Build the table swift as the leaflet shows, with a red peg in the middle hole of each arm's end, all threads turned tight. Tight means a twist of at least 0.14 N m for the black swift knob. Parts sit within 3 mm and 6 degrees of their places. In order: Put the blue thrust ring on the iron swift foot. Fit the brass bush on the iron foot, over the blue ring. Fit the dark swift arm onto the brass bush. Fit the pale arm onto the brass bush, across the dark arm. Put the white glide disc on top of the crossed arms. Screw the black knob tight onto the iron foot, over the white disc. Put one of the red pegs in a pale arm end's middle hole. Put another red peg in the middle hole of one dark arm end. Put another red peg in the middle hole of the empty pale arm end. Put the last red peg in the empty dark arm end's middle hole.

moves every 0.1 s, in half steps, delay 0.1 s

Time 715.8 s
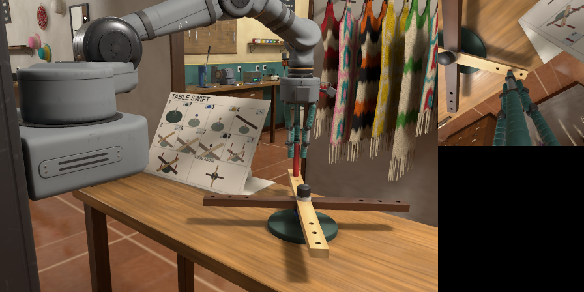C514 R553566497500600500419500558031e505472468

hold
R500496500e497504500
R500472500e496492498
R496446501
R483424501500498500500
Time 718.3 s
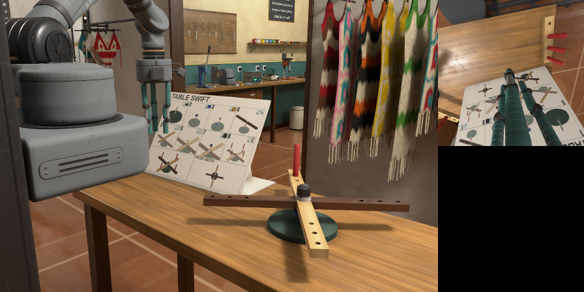C514 R447555528500600500402500517038e432454478

R399506538500486500500
R397506540500488500500
R396508541501488502500
R400514540501488502500
R410522536501488502500
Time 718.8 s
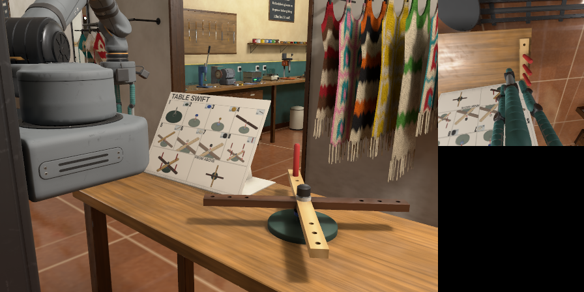C514 R421557538501600500400501506038e417461485

R440536525501492502500
R472544513501496502500
R491530505
R498510501
hold
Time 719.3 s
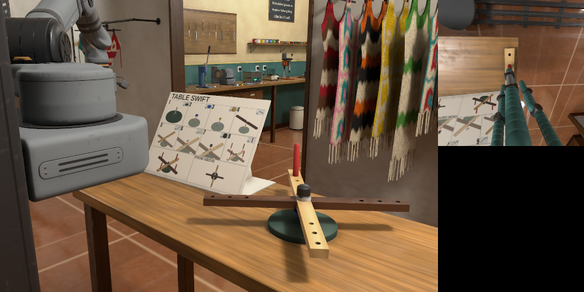C514 R410565542500600500400500501038e413468488

hold
R501520502
R501542502
R501556502e496536508
R501554502e496538508
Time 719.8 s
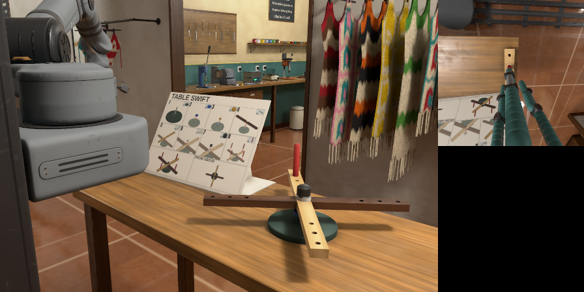C514 R410573543500600500400500501038e413473490

R500542500
R500528500
R500514500
R500504500
hold
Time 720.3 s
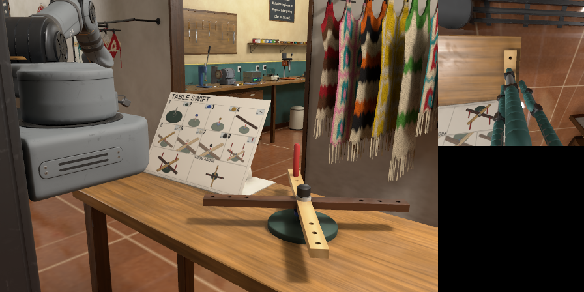C514 R410580543500600500400500501038e412477491

hold
R500500500500500500462
hold
hold
hold
hold
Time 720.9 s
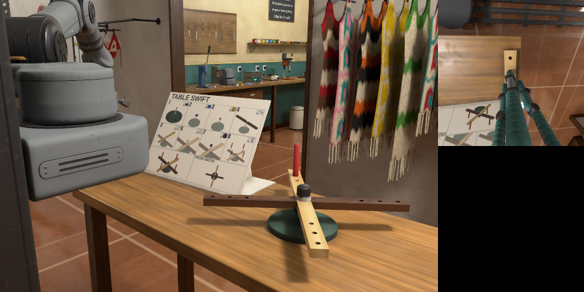C514 R410580543500600500400500501019e412477491

hold
hold
hold
hold
hold
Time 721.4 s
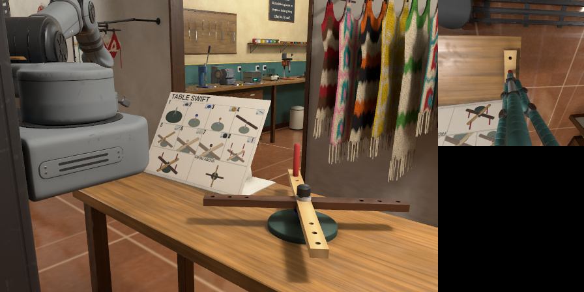C514 R410580543500600500400500501014e412477491

R500486500
R502460499
R514442488
R537440466500498500500
R560452450500494500500
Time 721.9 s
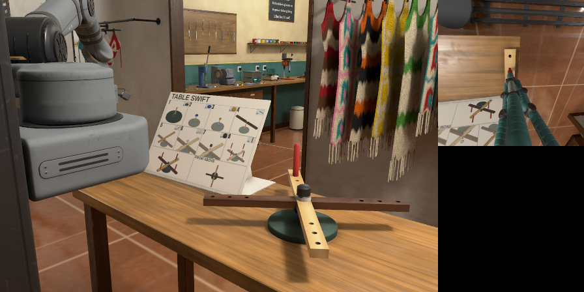C514 R412571541500600501400500501014e414468486

R572474437497494500500
R578488431497494500500
R581492429497494500500
R581492429499494498500
R580492430499494498500
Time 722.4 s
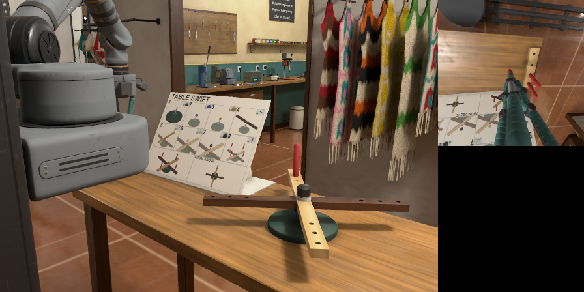C514 R432565523499600501400499495014e425454475

R580492430497494500500
R580492430497494500500e541478462
R581492432499494498500e540480461
R580492430499494498500e540478461
R581490429499494498500e545482467
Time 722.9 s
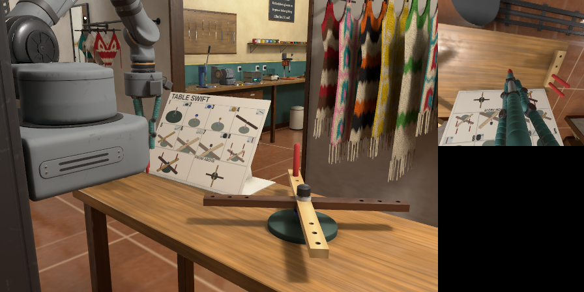C514 R454562504500600501401500489014e436447464

R581492432497494500500e544482465
R581492432497494500500
R581492432499494498500
R581490432499494498500
R578490431499494498500
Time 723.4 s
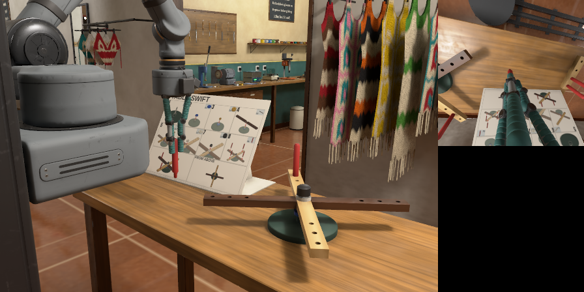C514 R478560483500600501401500483014e449443454

R580492430498494501500
R581492432498494501500
R581492432499494498500
R579492433499494498500
R564500443499494498500e536508475
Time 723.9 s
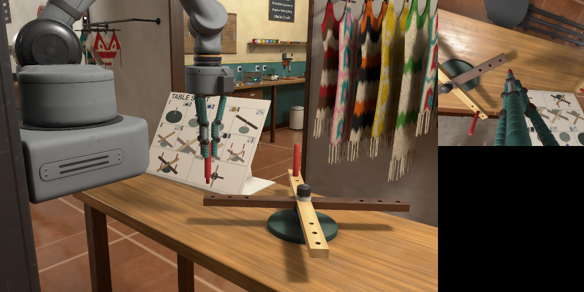C514 R498558466499600500403500478014e463441446

R546512458
R525516477
hold
hold
R498500501
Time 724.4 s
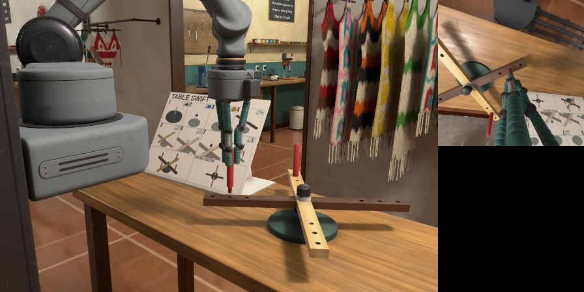C514 R507560458500600500403500476014e468443444

hold
hold
R500508503
R498516504
R495520504500500497500
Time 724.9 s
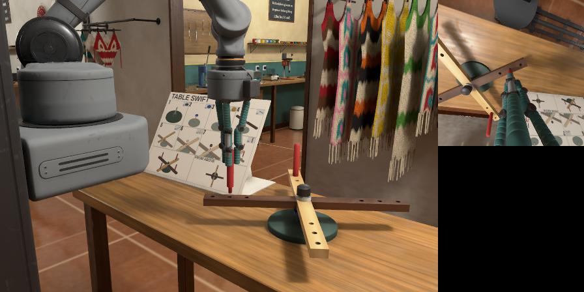C514 R506561458500600500403500476014e468444445

R496520501500498494500
R493522498499500490500
R492524499498500486500
R492524499497500487500
R494522500498500491500
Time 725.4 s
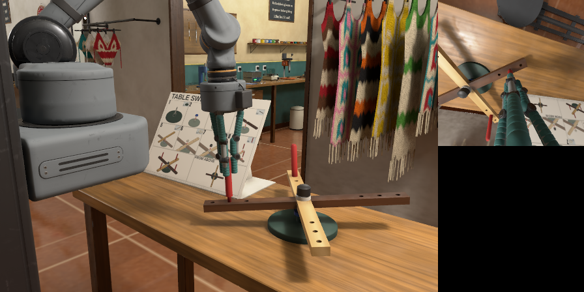C514 R504567459509600499403509475014e465446446

R498522501500500494500
R498520501
R500514500
hold
hold
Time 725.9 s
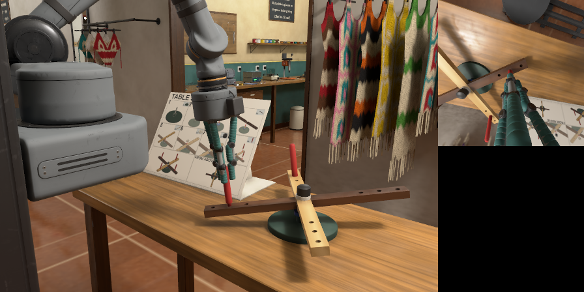C514 R504570459514599499404513475014e464447446

hold
R501516502
R503522500
R503524500499500498500
R502524499
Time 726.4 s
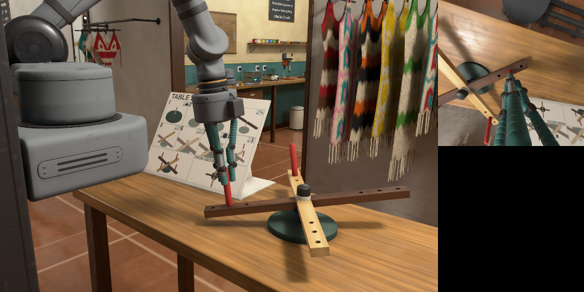C514 R504572459513599499404513476014e465449446

R502518499
hold
R503516500
hold
R503512500500500503500
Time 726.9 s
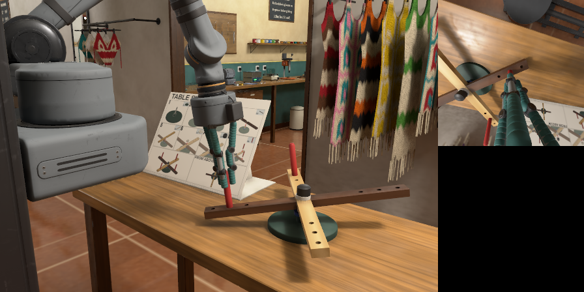C514 R504573459515599499404514475014e465449447

R504500499500500506500
R504488499501500510500
R509478498500500516500
R511472501503502519500
R511478517503512513500
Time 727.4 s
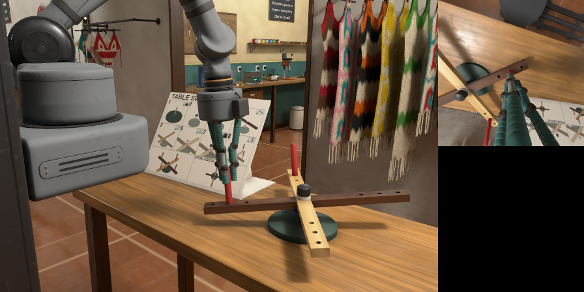C514 R505569458505600499403505476014e470447446

R510488533502522506500
R509496545500528503500
R511500551500532500500
R517500551502536499500
R520500549502536499500
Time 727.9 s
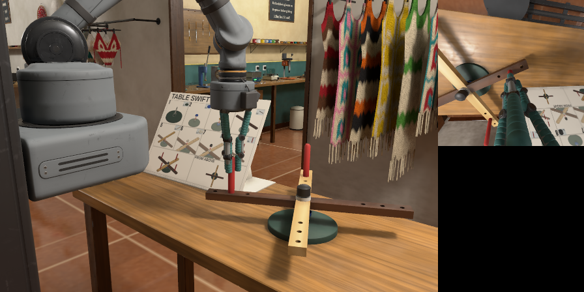C514 R508567469500600499400500499014e473449453

R523500546502534499500
R525500545502534499500
R529500544502534499500
R531500539502532499500
R527500532502526499500
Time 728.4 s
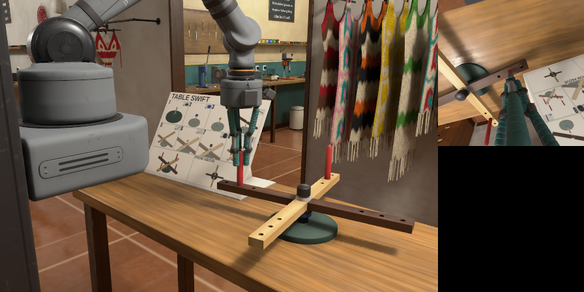C514 R515566481500600500405500532014e477454460

R518500521502520499500
R509500511
hold
hold
R500500500
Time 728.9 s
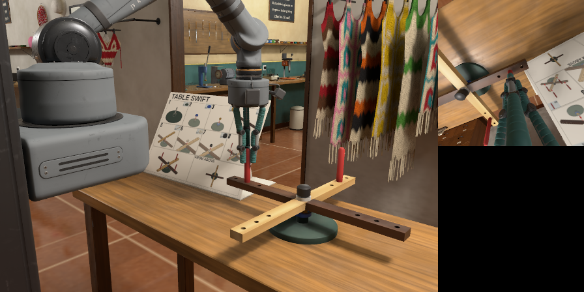C514 R519566485500600500410500543014e479455461

R500500500500500500524
hold
hold
hold
hold
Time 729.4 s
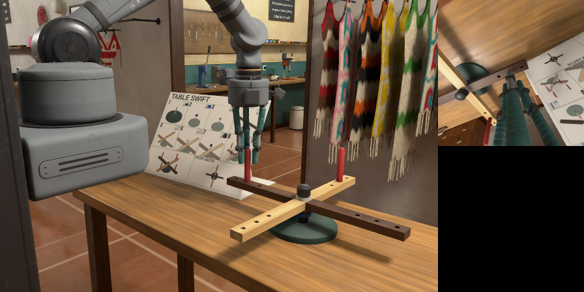C514 R519566485501600500410500543033e479455461

hold
R500496500
R500474500
R498448501
R488426508
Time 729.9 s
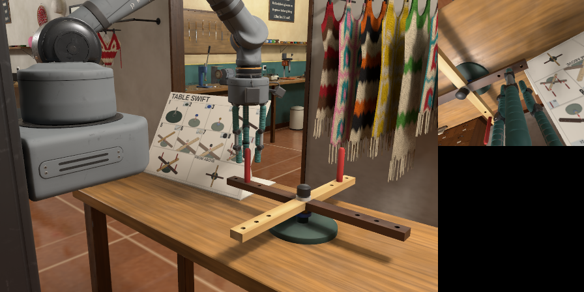C514 R519562485501600500410500543038e477452460

R473420515498498501500
R445448534498496501500
R422484550498494501500
R408504559498494501500
R410508561500494500500e441508523
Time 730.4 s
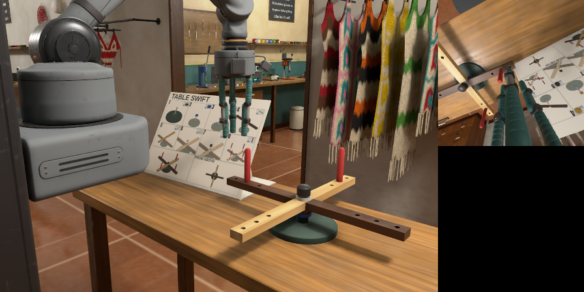C514 R505550493500600500409500541038e464446462

R412510556501492502500
R410508555501492502500
R412508556500494500500
R411508559500494500500
R410508558501492502500
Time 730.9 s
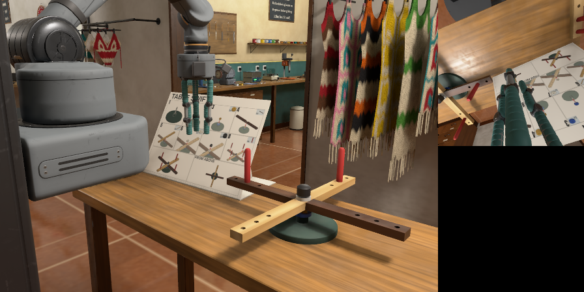C514 R481552509500600500406500535038e449448469

R410508558501492502500
R410508558500494500500
R412510556500494500500
R410510558501494502500
R412508556501494502500
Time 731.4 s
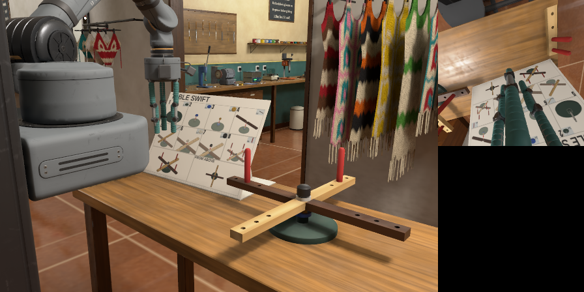C514 R456554525500600499404500529038e437453478

R412508556501492502500
R412508556501492502500
R413508558503494500500
R411510559503494500500
R415516554501494502500
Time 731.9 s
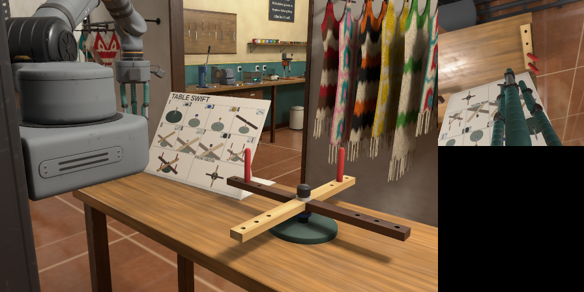C514 R430557543500600500402501522038e425462488

R422524550501494502500
R449536535
R476544518501498502500
R494528505
hold
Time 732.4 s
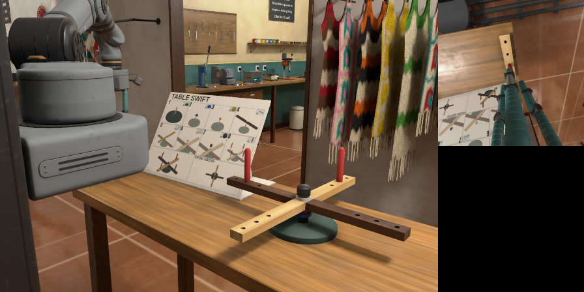C514 R418565550500600499402500519038e419473495

R500500500
hold
hold
R503500500
R503500500
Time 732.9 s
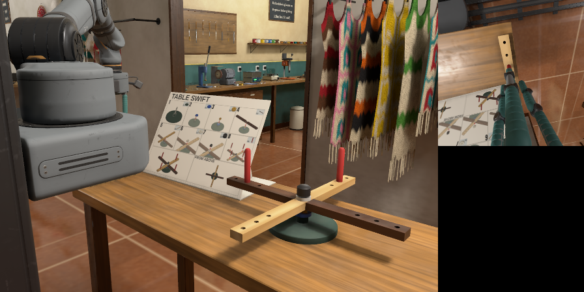C514 R417565550500600500402500519038e419473494

R503500500
hold
R501500502
hold
hold
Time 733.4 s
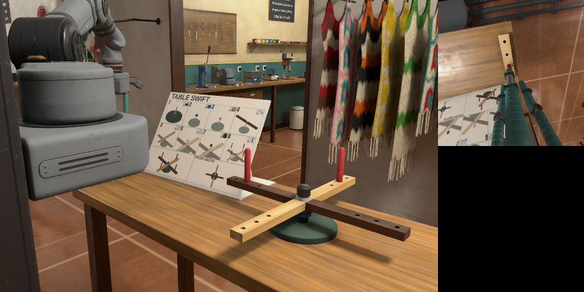C514 R418565551500600500402500519038e420473494

R500522500
R500544500e497530505
R500554500e494538502
R500552500e493542501
R500542500
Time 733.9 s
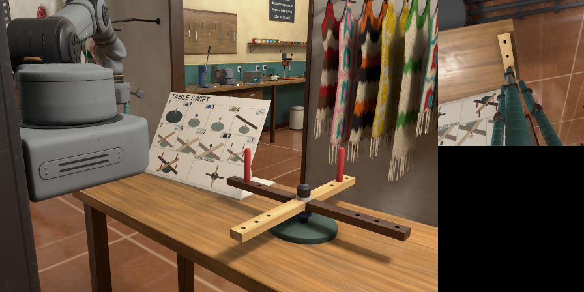C514 R418576551500600500402500519038e419481495

R500530500
R501514502
R501504502
hold
hold
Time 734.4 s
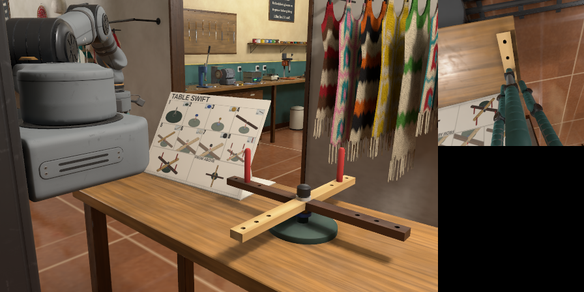C514 R418580551500600500402500519038e419484496

hold
hold
R497500500
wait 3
R500500500500500500462
hold
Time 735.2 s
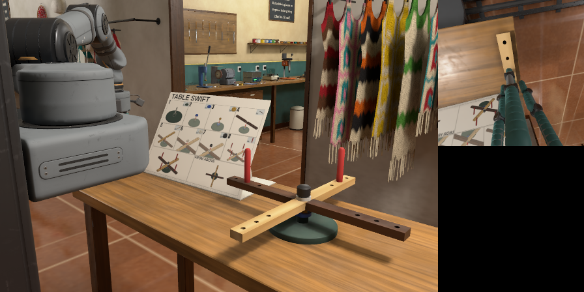C514 R418580551500600500402500519036e418484496

hold
hold
hold
hold
hold
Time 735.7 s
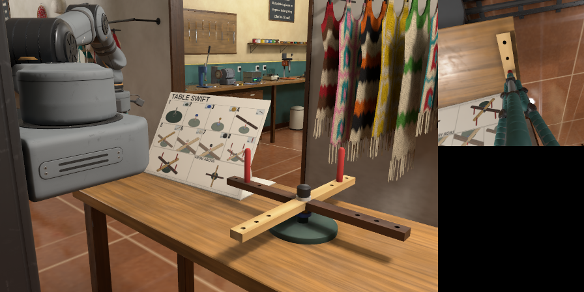C514 R418580551500600500402500519015e418484496

hold
hold
hold
R500496500
R502472499
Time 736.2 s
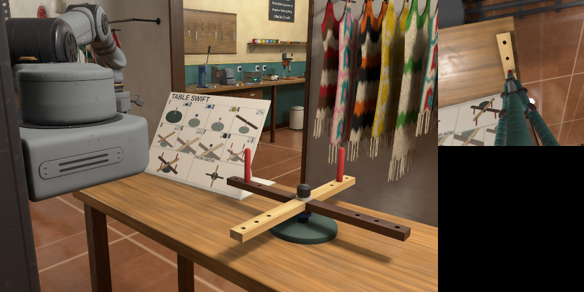C514 R418580551500600500402500519014e418483496

R505446493500498500500
R524438469500492500500
R546446443499484498500
R563464423499478498500
R567484415497476500500
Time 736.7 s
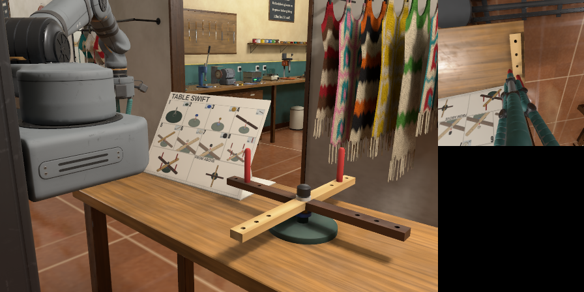C514 R426566540500600501400500508014e421466486

R570494412497476500500e528454443
R571494414499476498500
R571494411499476498500
R571492411497476500500
R573494412497476500500
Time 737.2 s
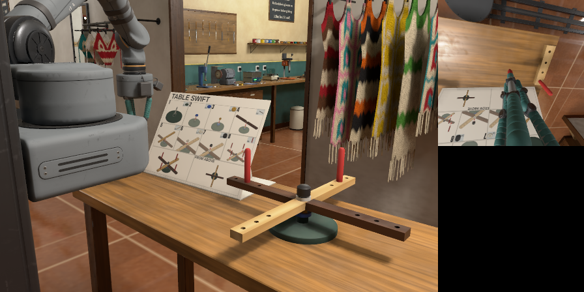C514 R445564516500600501401500486014e430454471

R571494414497474500500
R570494412499474498500
R571492414499476498500
R573492412499476498500
R573494412497476500500
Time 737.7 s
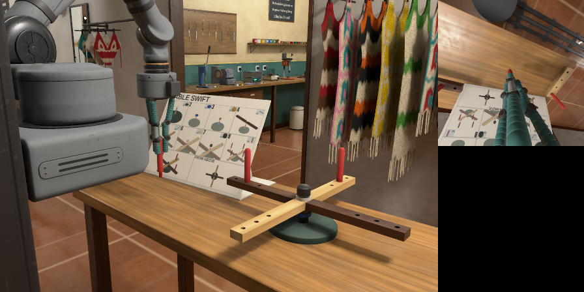C514 R465562492500600501407500463014e441446458

R573494412497476500500e539486456
R573492412499476498500e538488455
R571492414499476498500e536488456
R571492414499476498500e540492461
R571494414497476500500e543494464
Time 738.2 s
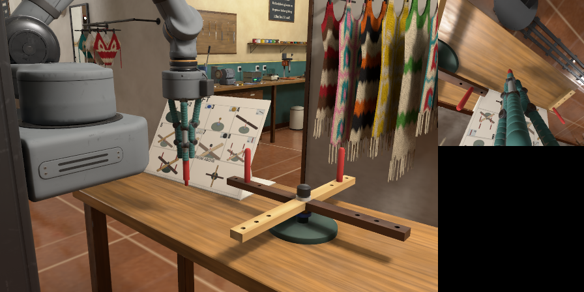C514 R484560468500600501418501443014e452442446

R573494412497476500500e541494462
R571494414499476498500e543498464
R571492414499476498500e543502464
R571492414499474498500
R571494414499474498500
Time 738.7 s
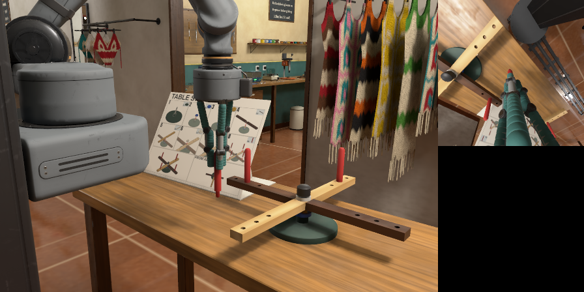C514 R503558444500600501433500425014e464441435

R571494414499476498500
R567494418498478501500
R552506435500482500500
R535518460499488498500
R516514481
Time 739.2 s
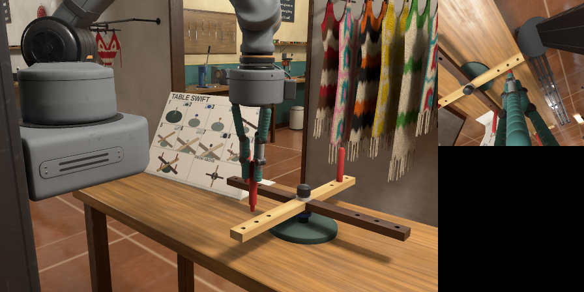C514 R519560424499600500448500414014e476445427

R505504496499498498500
hold
hold
R497508503
R494516502
